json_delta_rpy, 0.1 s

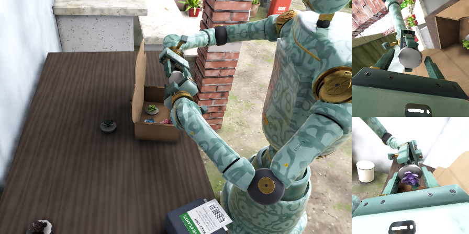R 522 -3 201, -10 99 -11, 80 15 58, 59. L 521 3 199, 16 -99 -3, 65 13 -75, 80. Base. Camera 547 836 721, -3 -77 -64, -100 -2 8

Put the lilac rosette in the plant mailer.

{"right": {"grip": 0.52}, "left": {"position": {"x": -0.8, "y": 14.1, "z": 2.6}, "rotation": {"roll": 1.4, "pitch": -0.4, "yaw": -0.5}, "grip": 0.70}}
